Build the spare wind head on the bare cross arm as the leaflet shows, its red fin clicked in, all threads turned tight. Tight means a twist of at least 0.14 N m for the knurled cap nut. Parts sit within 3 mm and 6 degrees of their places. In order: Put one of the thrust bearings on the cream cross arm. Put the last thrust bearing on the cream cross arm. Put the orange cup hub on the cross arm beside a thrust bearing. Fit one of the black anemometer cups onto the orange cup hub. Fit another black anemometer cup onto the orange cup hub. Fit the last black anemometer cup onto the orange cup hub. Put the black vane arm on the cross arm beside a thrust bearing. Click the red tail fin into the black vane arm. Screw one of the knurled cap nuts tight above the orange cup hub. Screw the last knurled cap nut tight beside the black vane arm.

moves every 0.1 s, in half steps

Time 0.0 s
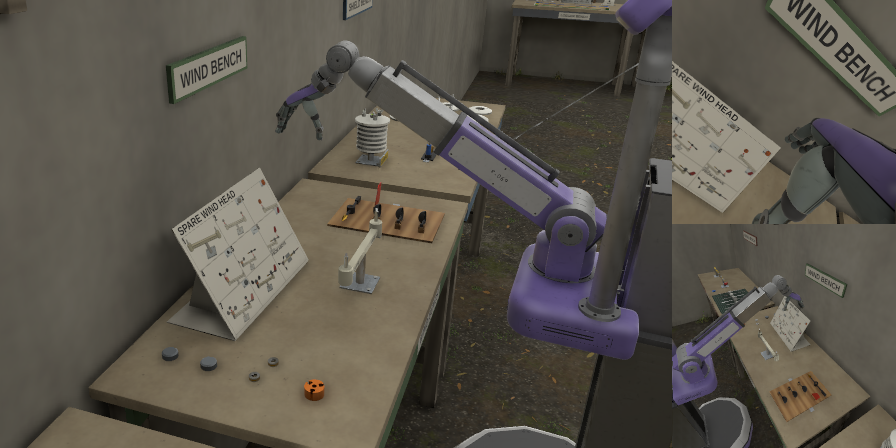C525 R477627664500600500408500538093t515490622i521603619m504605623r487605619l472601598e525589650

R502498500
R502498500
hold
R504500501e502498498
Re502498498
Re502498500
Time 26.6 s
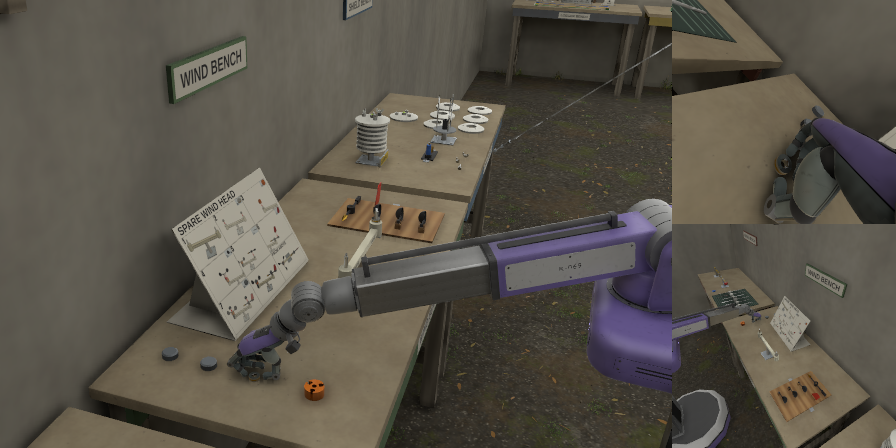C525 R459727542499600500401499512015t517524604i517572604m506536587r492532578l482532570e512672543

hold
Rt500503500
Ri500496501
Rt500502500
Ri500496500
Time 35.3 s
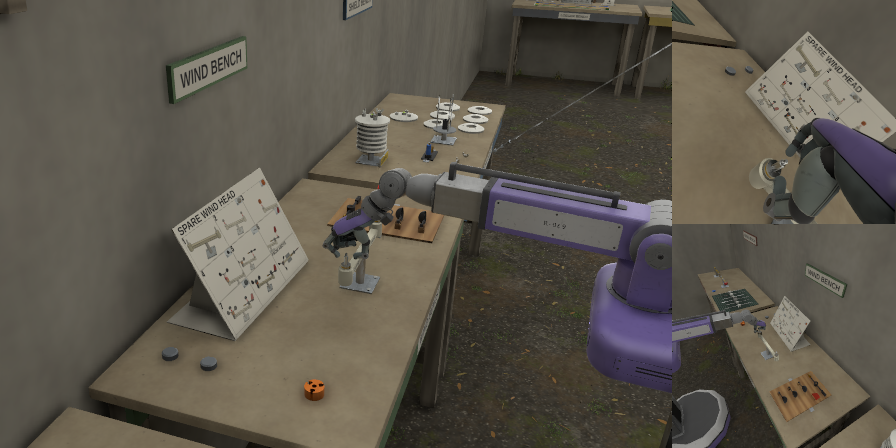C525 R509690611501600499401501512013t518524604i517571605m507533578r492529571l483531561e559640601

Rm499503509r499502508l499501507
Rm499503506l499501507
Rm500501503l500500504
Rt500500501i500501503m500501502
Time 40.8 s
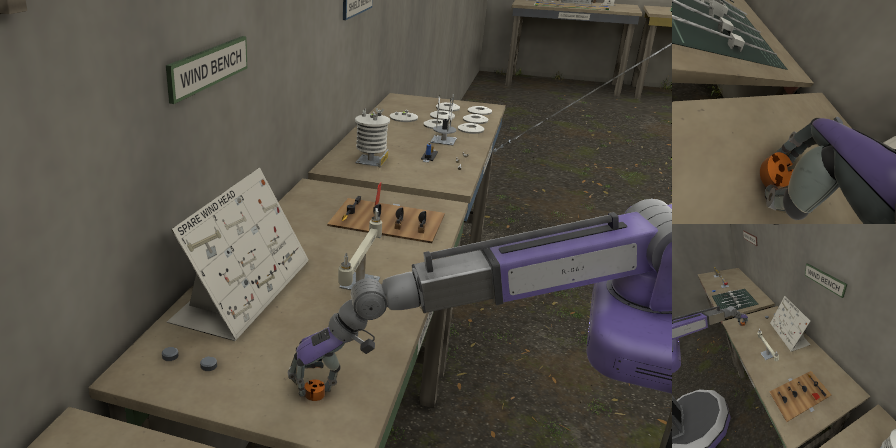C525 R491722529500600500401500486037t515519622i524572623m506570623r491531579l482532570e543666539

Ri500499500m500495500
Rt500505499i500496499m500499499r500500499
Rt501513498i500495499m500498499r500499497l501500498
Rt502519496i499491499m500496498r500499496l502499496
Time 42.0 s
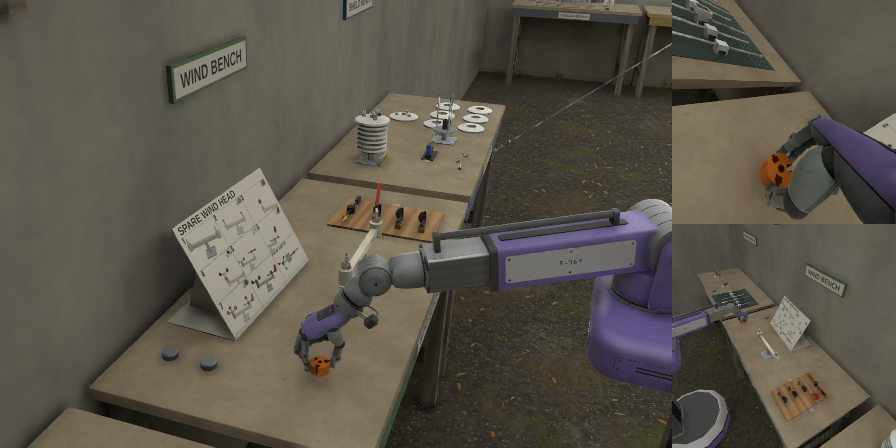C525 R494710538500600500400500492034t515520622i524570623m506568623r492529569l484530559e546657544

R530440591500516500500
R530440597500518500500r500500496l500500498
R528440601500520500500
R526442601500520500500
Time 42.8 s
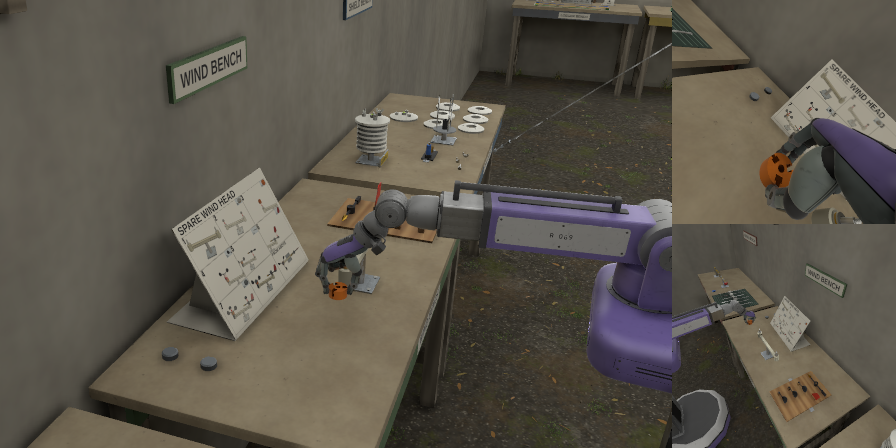C525 R503687577500600499402500520034t515520622i524570623m506568623r492528565l483531557e556639569

R516446607502524500500
R516452607502522500500
R516458607502522500500
R516470601500520500500
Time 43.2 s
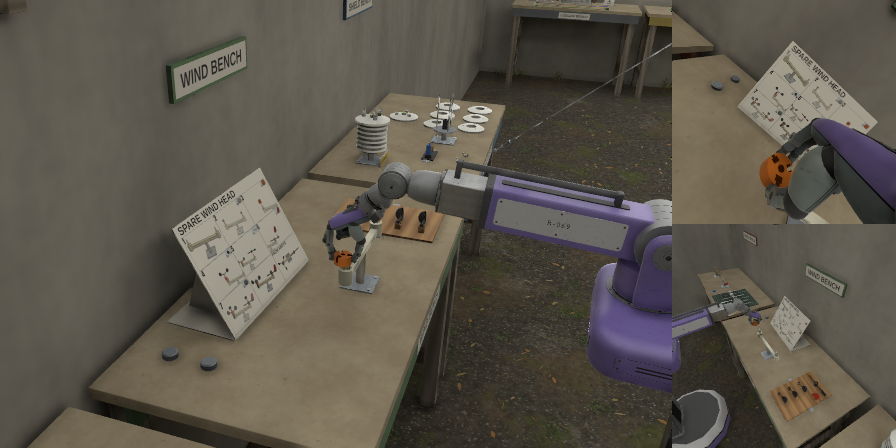C525 R507678598500600500406500535034t515520622i524570623m506568623r492528565l483531557e558631583

R514480586500516500500
R512494563500512500500
R510504543502508500500
R506508523
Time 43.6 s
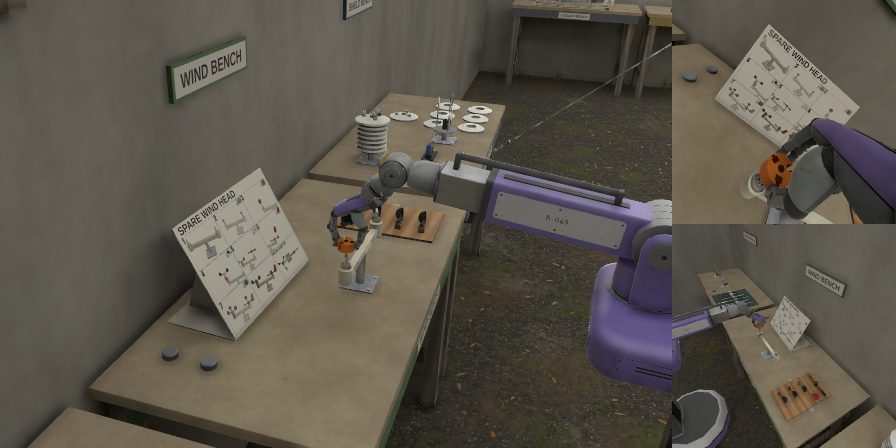C525 R508678610500600499409500542034t515520622i524570623m506568623r492528565l483531557e559630592

hold
R504500503
hold
hold
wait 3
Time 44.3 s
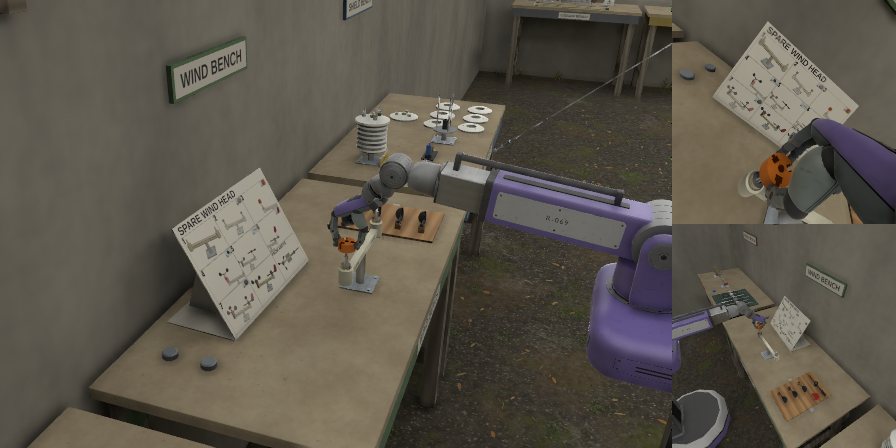C525 R509678610500600500409500542034t515520622i524570623m506568623r492528565l483531557e559630593

R500506498500502498500
R500512498498504498500
R500514498
R502512500
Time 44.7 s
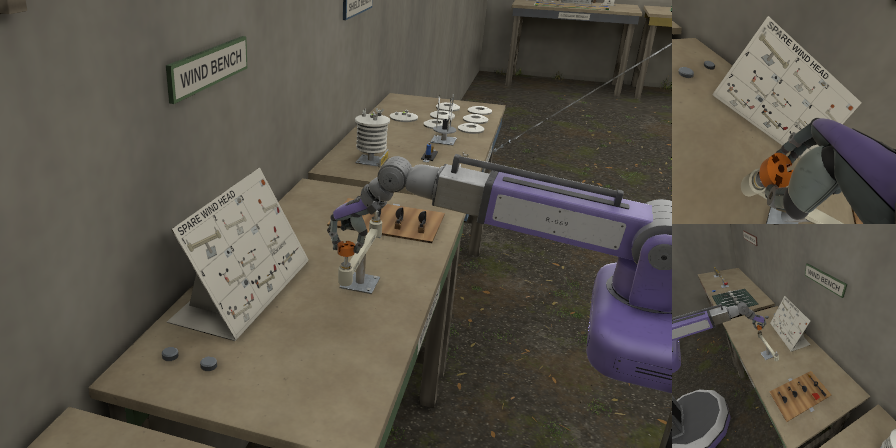C525 R508681610501600499410501543034t515520622i524570623m506568623r492528565l483531557e558632593

R502512500
R502512500
R502512500
R502514500
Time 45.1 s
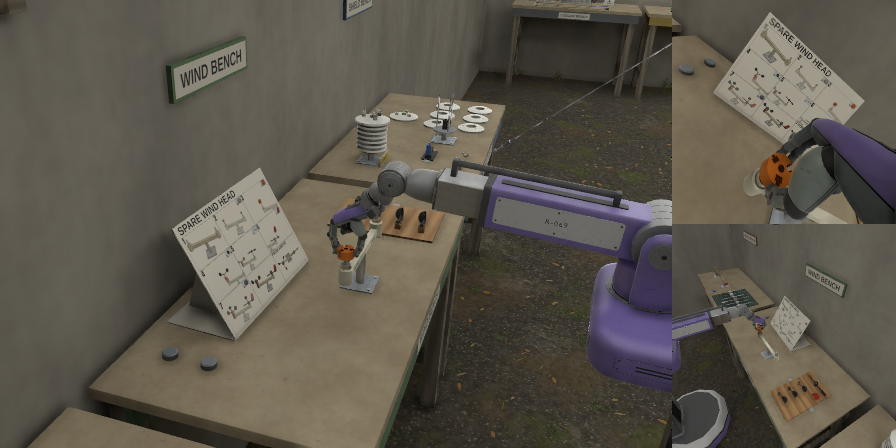C525 R508683610501600499410501543034t515520622i524570623m506568623r492528565l483531557e558634592

R504518501
R502522500
R502520502
R502516502
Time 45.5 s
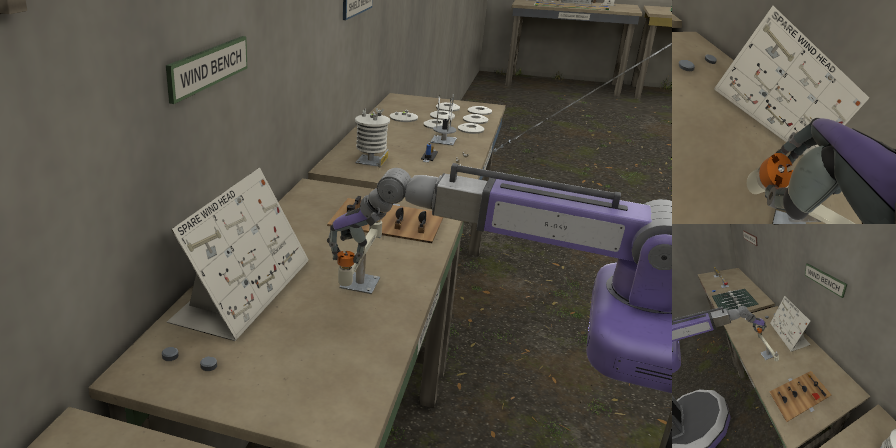C525 R508688610501600499410501543034t515520622i524570623m506568623r492528565l483531557e558637593

hold
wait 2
R502500500t501509498i500495499m500497499
Rt499500500i500501500m500501500r500500499
Rt500499500r500500499
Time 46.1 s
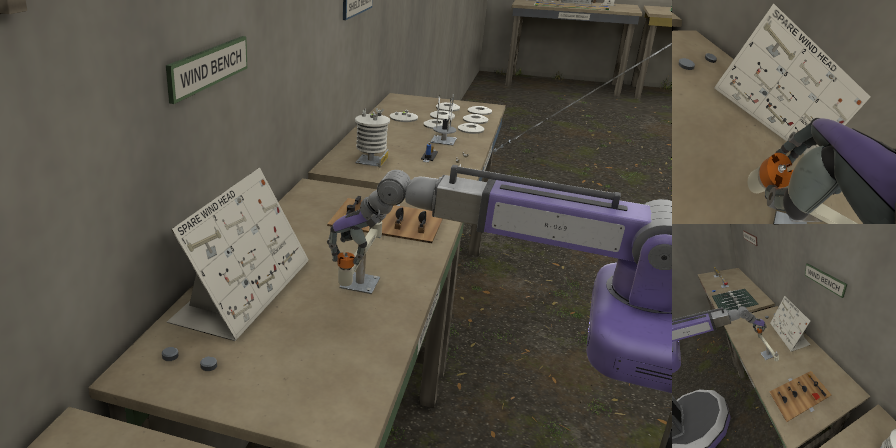C525 R508688610501600499410501543036t515519622i524571623m506569623r492528565l483531557e558638593

R502496500r499500500
R502486500t500499500i500501500m500501500r499500500
R502472500r500500499
R503464505t500495500i500505500m500506500r501500500
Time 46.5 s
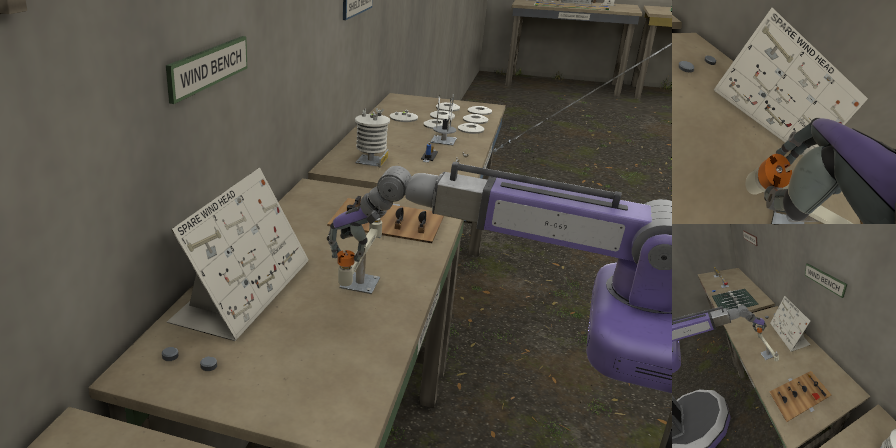C525 R508685610501600499410501543039t515518622i524573623m506570623r492528565l483531557e558636593

R508462512t500493500i500509500m500510500r500500504l499501504
R517466528500500502500t500495500i500507500r499502509l499500506
R530474546501498504500t500499500r499502508l500500510
R544482567503498507500t500502500r500502508l500501507
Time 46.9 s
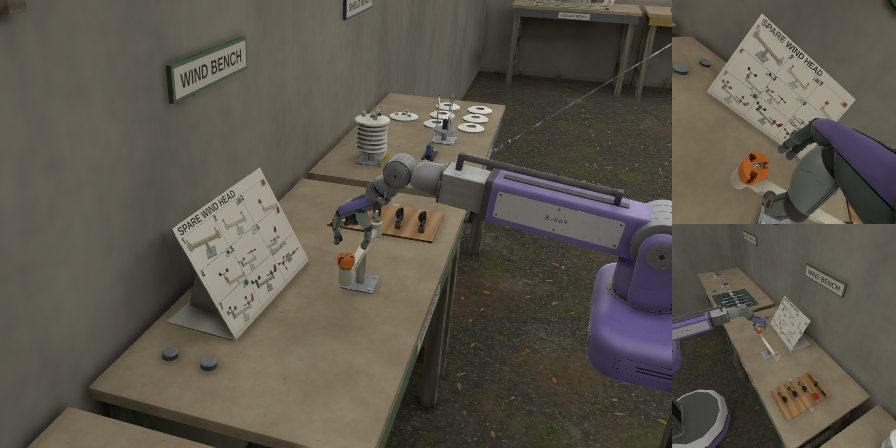C525 R512679617499600500410499543052t515513622i524580623m506580623r491530573l482531564e561632597

R555490584506498511500t500503500r500502505l500501506
R564498591506498513500r500501503l500501502
R570504595507496516500l500500504
R571508597507498516500r500500501
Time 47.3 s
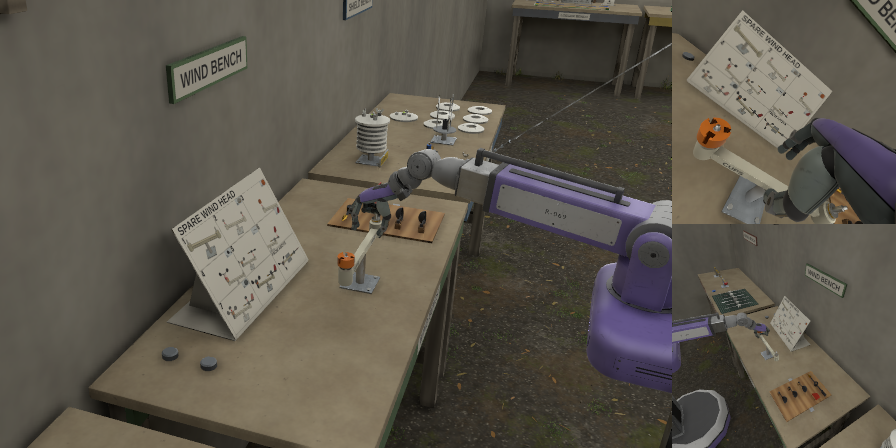C525 R524679635489599504409489541050t515515622i524580623m506580623r492531577l482532569e575633609

R572512595509498518500l500500502
R572516593509498518500l500501501
R574518593508498520500
R572522591508498520500
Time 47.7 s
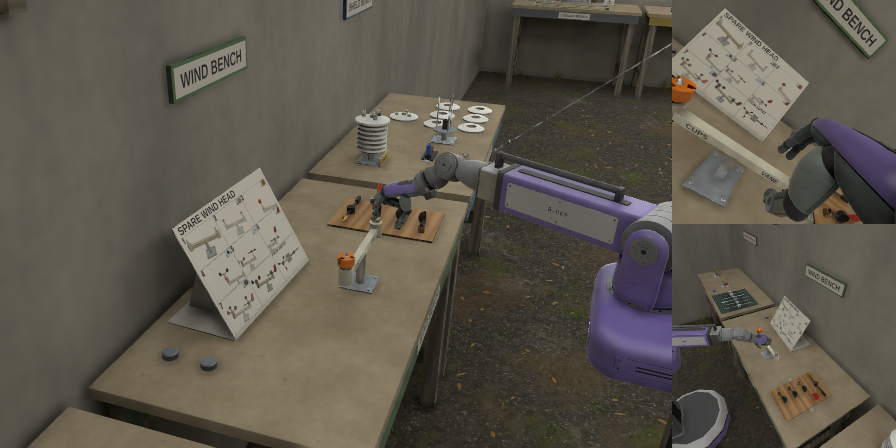C525 R538683654476597508411475538050t515515622i524580623m506580623r492531578l482533570e592640623

R572522591508498520500l500500501
R572524593508498520500
R570526593508498520500
R568526592510498520500
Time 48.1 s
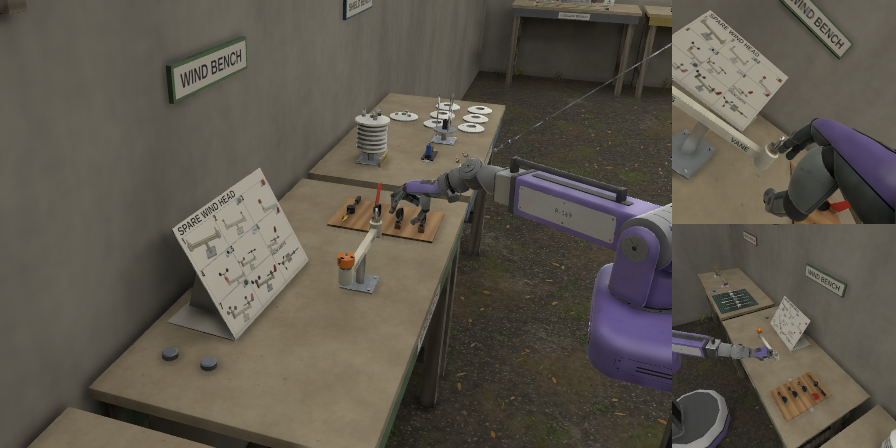C525 R552688672463592513415461535050t515515622i524580623m506580623r492531578l482532570e607649636

R568528592510498520500
R566528594508496520500
R563530595506496520500
R559530599507498518500
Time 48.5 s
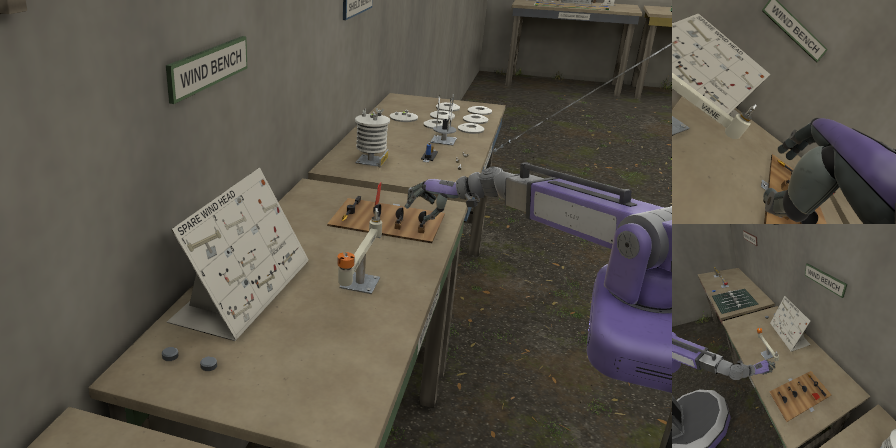C525 R564693691450585517421447531050t515515622i524580623m506580623r492531578l482532570e621659653

R555530598507498518500
R552530599507498518500
R548532601507498518500
R542534602507498516500
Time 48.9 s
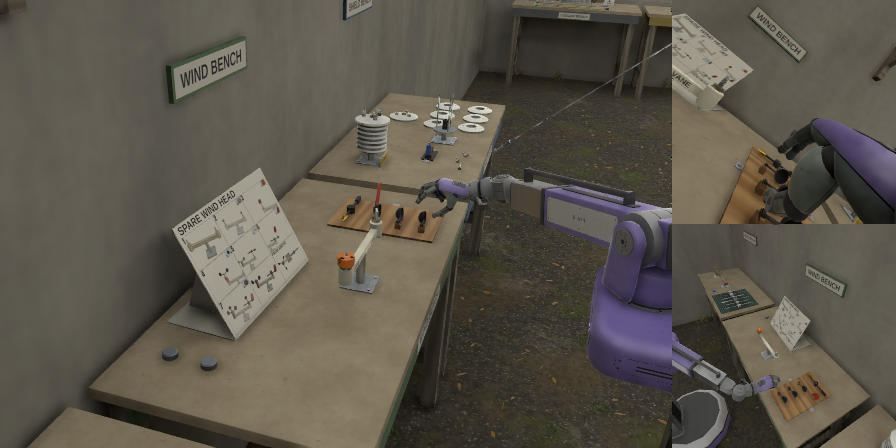C525 R574699711440577519427437527050t515515622i524580623m506580623r492531578l482532570e631671672

R538532599506498511500
R530532589503498507500
R521528573501500504500
R512524553502500502500
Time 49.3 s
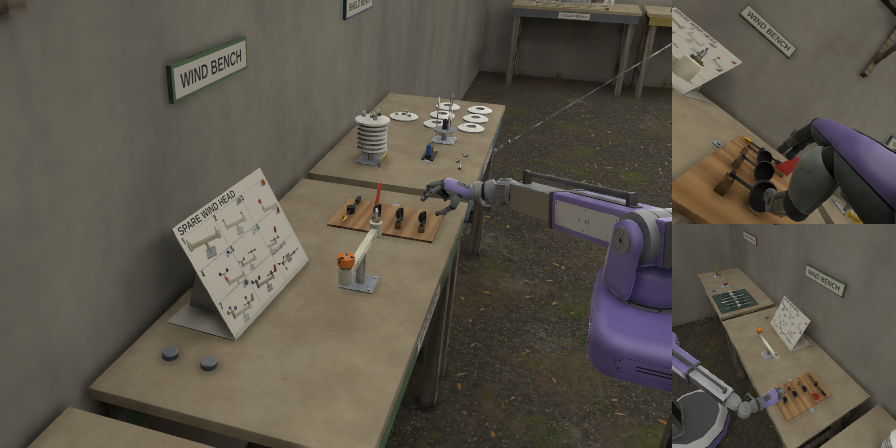C525 R579706729435574520431432524050t515515622i524580623m506580623r492531578l482532570e636680690

R506520532
R502512513
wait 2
R500498498
hold
